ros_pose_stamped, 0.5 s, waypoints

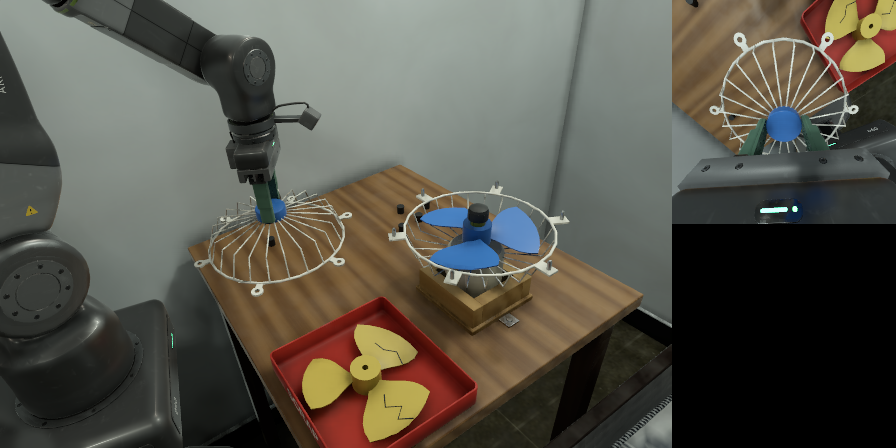R 378 122 200, 0 0 -100, -36 -93 0, 48. Camera 308 -524 571, 22 81 -55, 94 -33 -11
pose: {position: {x: 0.3781, y: 0.1224, z: 0.1998}, orientation: {x: -0.983, y: 0.183, z: 0.003, w: 0.001}}
gripper: {position: 0.0482}

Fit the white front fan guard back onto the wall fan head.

pose: {position: {x: 0.4907, y: 0.0700, z: 0.2581}, orientation: {x: -0.967, y: 0.254, z: 0.001, w: -0.002}}
gripper: {position: 0.0382}
